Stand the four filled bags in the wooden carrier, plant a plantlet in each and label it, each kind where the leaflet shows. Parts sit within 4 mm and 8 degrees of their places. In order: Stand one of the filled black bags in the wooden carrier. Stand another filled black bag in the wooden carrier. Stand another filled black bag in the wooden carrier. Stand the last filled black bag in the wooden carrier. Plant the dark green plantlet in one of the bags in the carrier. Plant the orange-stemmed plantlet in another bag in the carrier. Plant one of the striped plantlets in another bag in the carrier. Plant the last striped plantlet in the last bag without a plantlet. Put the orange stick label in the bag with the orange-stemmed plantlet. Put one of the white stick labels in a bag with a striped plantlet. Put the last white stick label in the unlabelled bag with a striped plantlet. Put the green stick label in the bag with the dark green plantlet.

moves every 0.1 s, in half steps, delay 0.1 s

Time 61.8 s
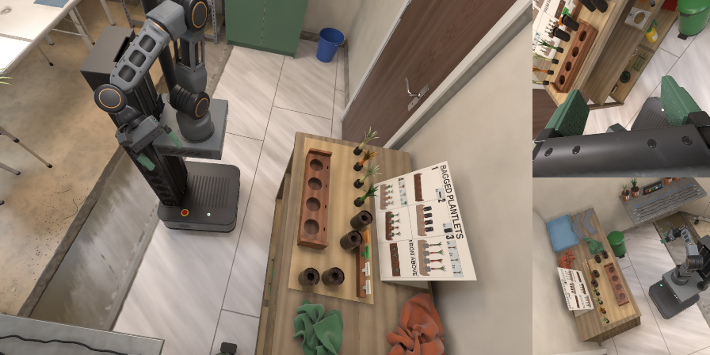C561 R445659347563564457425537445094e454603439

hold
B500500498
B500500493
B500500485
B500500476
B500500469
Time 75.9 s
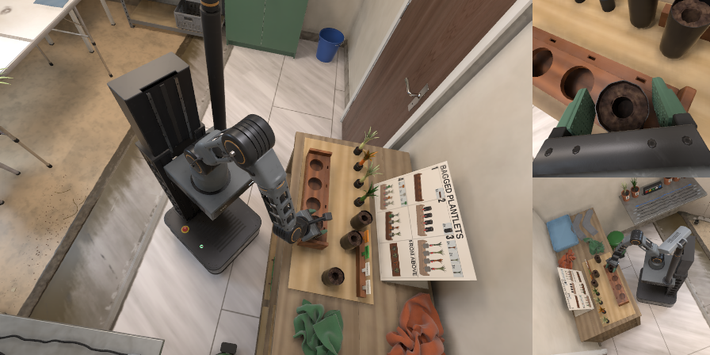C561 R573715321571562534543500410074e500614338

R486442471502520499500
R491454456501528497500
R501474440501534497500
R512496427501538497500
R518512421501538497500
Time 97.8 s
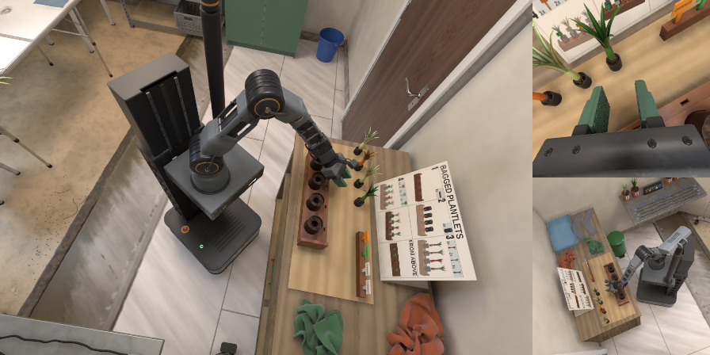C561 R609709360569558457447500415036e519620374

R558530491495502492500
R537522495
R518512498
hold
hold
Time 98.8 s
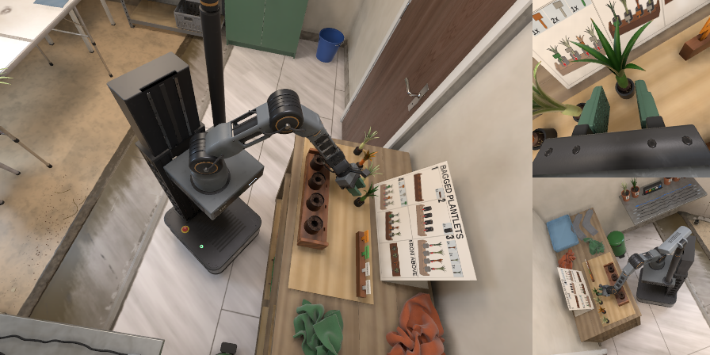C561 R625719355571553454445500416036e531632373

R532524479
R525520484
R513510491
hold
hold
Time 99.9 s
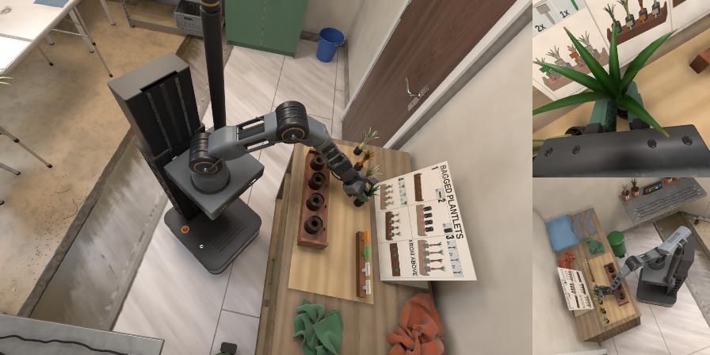C561 R632719351571553454445500416017e534635371

R486436493500502500500
R465436480500506500500
R442440466500508500500
R426450455500510500500
R416462452500512500500
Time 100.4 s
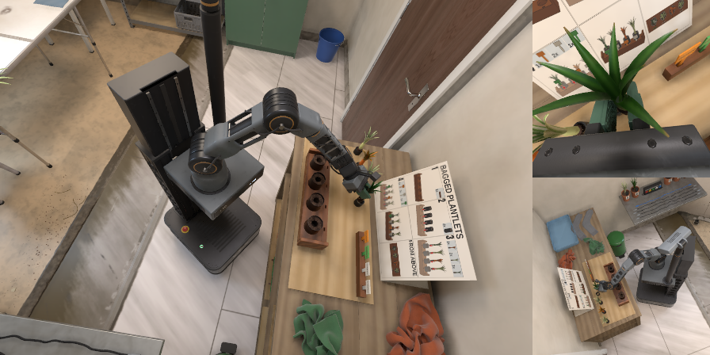C561 R622704346569553451442500418017e525624369

R411470448500514500500
R409474447500514500500
R407476446500516500500
R409476447500516500500
R409478447498518501500
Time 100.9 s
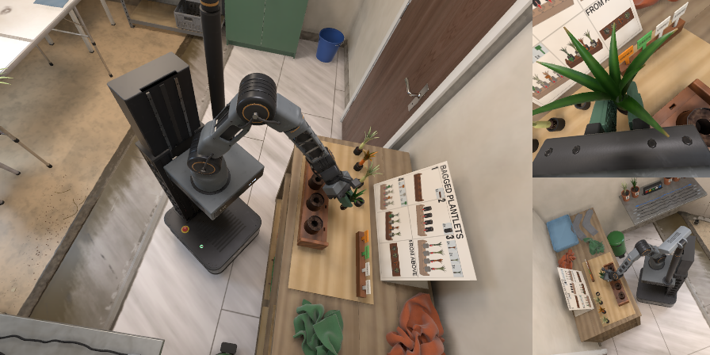C561 R598696332563553443432501426017e508611365

R410482446498518501500
R416494452501518502500
R427508457501518502500
R446516468500514500500
R465518480500508500500
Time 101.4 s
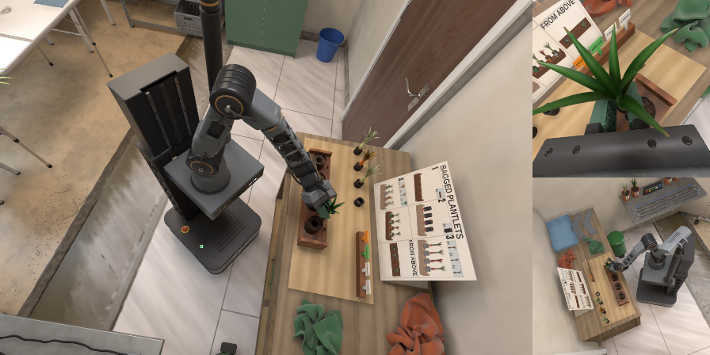C561 R575695319553553434421500438017e493605362

R485510491
R495504496
hold
R500500500
R500502500
R498514501
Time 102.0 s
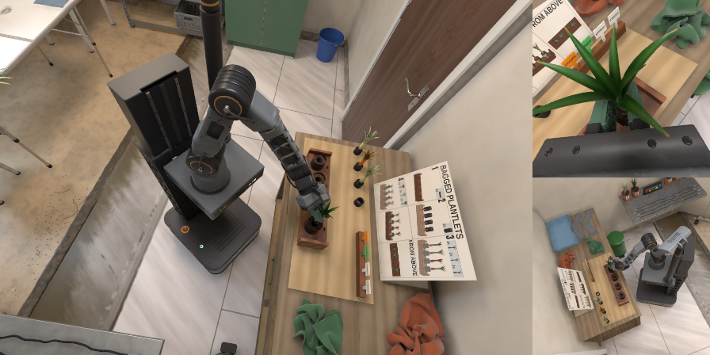C561 R573697318552553433421500439017e493605362

R498526501
R498534501
R498536501
R500538500
R500536500
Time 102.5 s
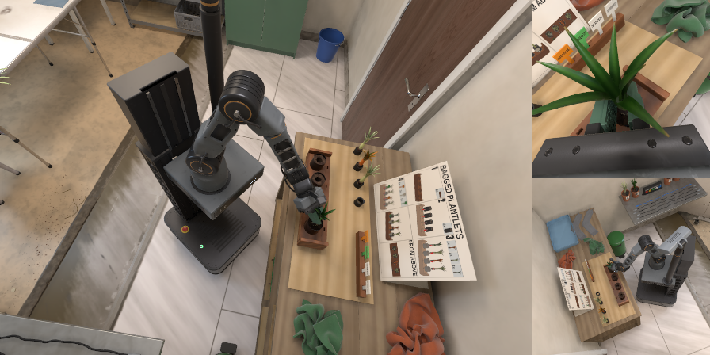C561 R573704318552553433421500439017e499607361

R500532500
R500526500500500500515
R500516500500500500510
hold
hold
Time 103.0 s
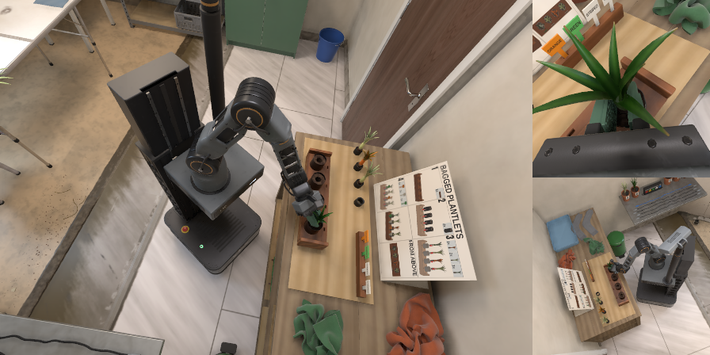C561 R573711318552553433421500439017e506611360

hold
hold
hold
hold
R490488514
R478476529
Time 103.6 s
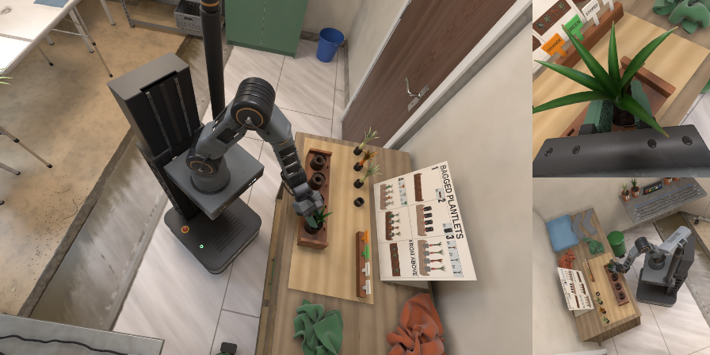C561 R572710319551553433421500439027e504610360

R468468540
R467466545500500500509
R477468549500494500500
R493474555500488500500
R518482567500480500500
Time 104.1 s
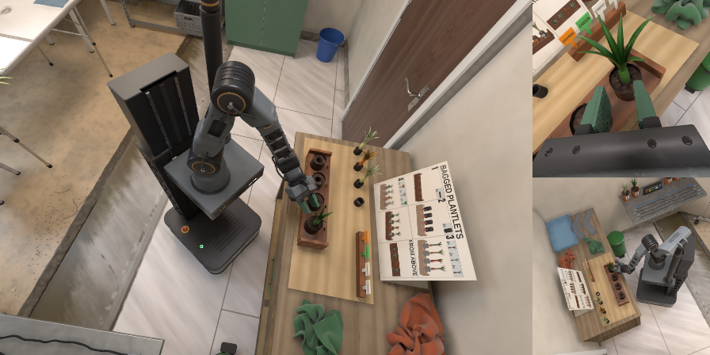C561 R566702330554553434422500437036e493605365

R542490580500476500500
R559498583501474502500
R568504582501476504500
R573506579501478504500
R576508580501478504500
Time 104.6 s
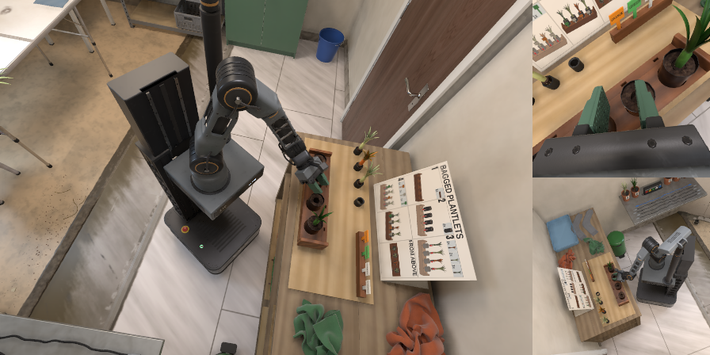C561 R581701354566555448439499421036e497607371

R575512578502480503500
R576514577502480503500
R576516577501480502500
R573520576501482502500
R573522576501484502500
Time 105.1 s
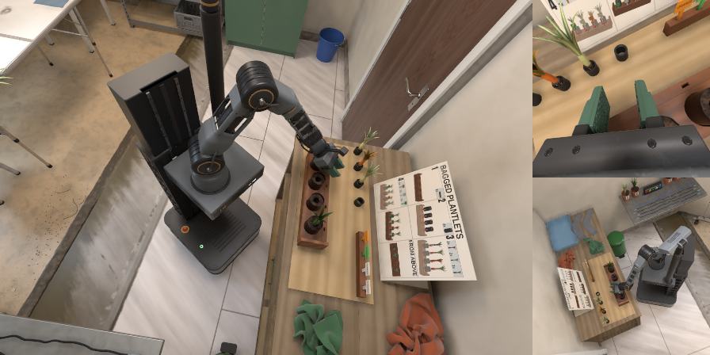C561 R599705372572557460453498412036e507612377

R575524575501484502500
R574528574502484499500
R572528570503486498500
R565526567503486498500
R557522558501488497500
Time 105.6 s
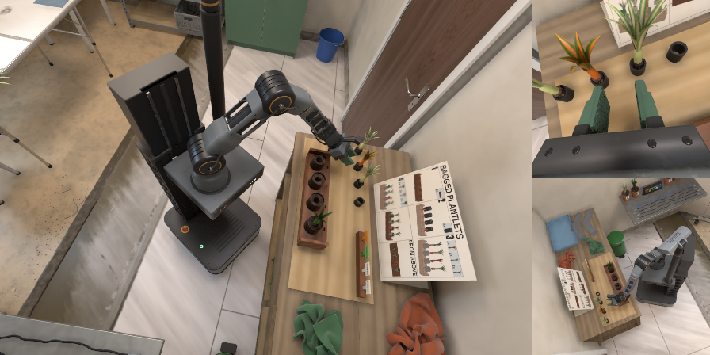C561 R620712394577557471466499406036e523626387

R542516542501492497500
R529512529502494496500
R514506515
hold
hold
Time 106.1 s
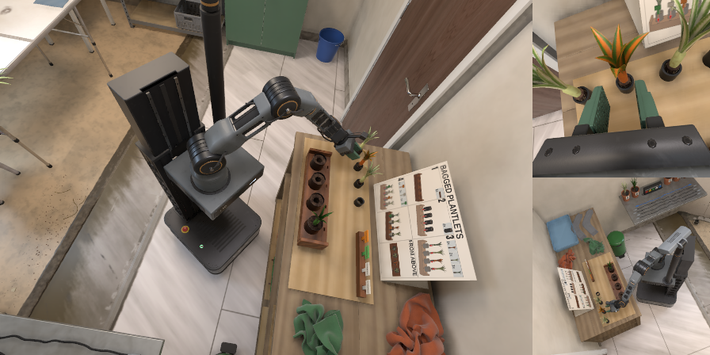C561 R627715401579556475470500405036e527632390

hold
hold
R517512494
R535524487
R544532483
R543530486500500500472
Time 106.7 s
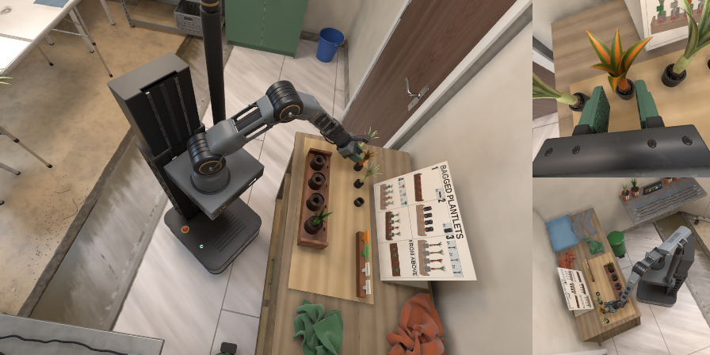C561 R633719399579556475470500405036e531638389

R536524489
R530520490
R516510495
hold
hold
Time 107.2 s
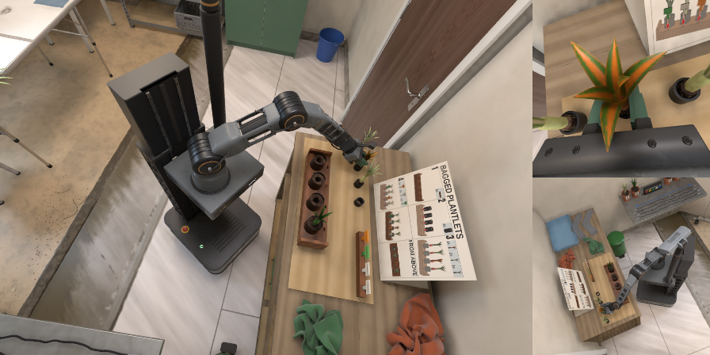C561 R639723397579556475470500405020e535644389

R500482500
R500458500
R497436499
R490428495
R475424488500502500500
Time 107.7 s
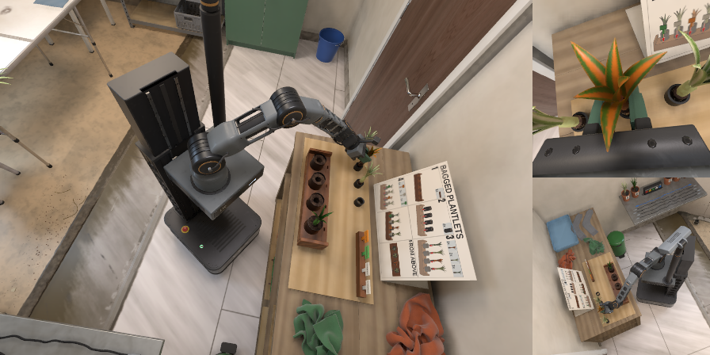C561 R639714397579556475470500405020e533639388

R456426476500504500500
R436440463500504500500
R418458455500506500500
R408474450500508500500
R404480448498508501500
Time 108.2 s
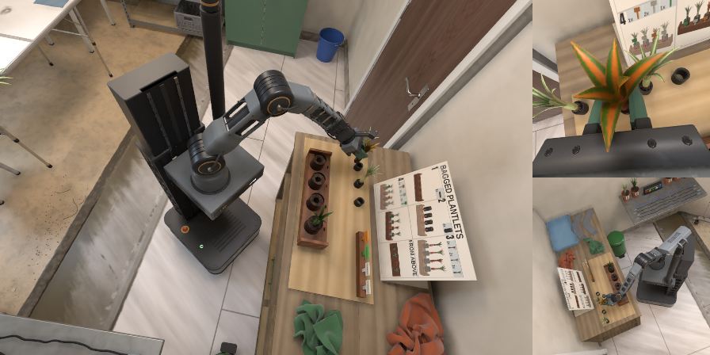C561 R620697387578555472466501406020e516619381

R404482448498508501500
R404484448501510502500
R404486448501512502500
R406490447500512500500
R413502451498510501500
